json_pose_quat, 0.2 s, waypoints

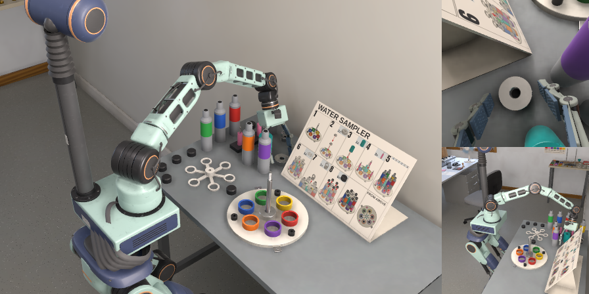R 646 13 28, -9 -46 -88, -98 18 0, 81. Base. Camera -561 -1100 1264, 51 62 -59, 77 -64 0
{"arm": {"position": [0.646, 0.013, 0.028], "rotation": [0.186, 0.620, -0.746, 0.154], "gripper": 0.081}, "base": [0.000, 0.000, 0.000]}

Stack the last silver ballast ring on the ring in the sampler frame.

{"arm": {"rotation": [0.185, 0.621, -0.746, 0.154], "gripper": 0.041}}
